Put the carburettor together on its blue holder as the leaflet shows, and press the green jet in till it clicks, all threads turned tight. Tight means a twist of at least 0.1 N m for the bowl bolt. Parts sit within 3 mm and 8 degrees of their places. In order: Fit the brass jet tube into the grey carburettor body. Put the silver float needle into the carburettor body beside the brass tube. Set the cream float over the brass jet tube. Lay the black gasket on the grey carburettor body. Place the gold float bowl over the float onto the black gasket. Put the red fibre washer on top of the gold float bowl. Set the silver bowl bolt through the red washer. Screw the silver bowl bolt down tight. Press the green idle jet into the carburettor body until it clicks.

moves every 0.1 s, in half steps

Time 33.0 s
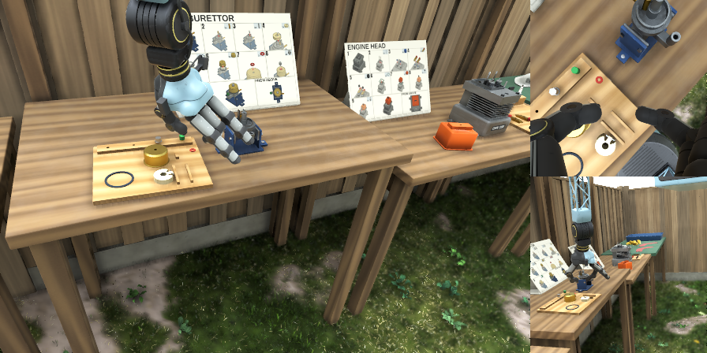C535 R468611430515594530589500454045t500465658i530624657m500533660r470624657e447432382

R439530429503518497500
R446532437501516497500
R454538447502514499500
R468538461502510499500
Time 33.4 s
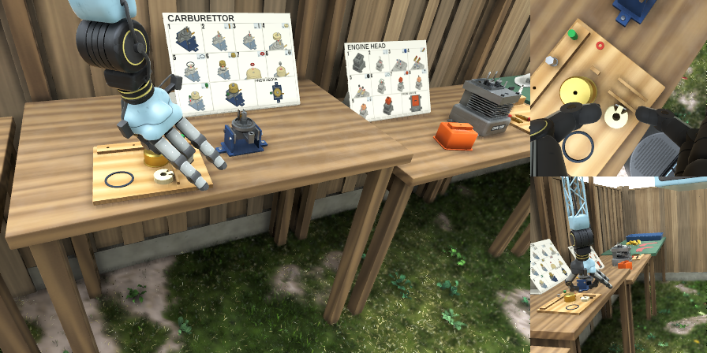C535 R456617417520593530583500444045t500465658i530624657m500533660r470624657e434437382

R483532478500506500500
R493520492
R497510499
R500502500
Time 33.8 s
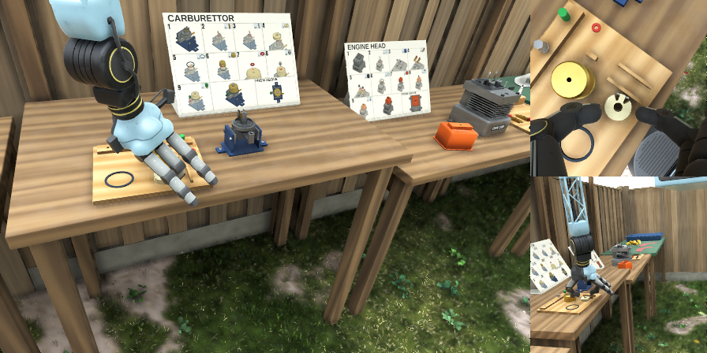C535 R454622414521593529581500441045t500465658i530624657m500533660r470624657e432442382

hold
hold
R500508500
R500514500
R499514498
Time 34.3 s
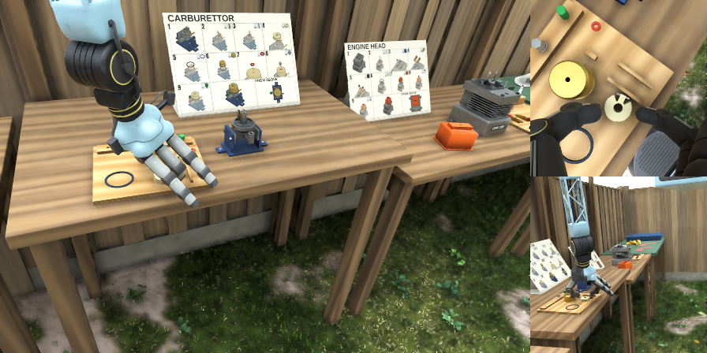C535 R454623414521593529581500442045t500465658i530624657m500533660r470624657e432443382

R500510500
R500506500
R500506500
hold
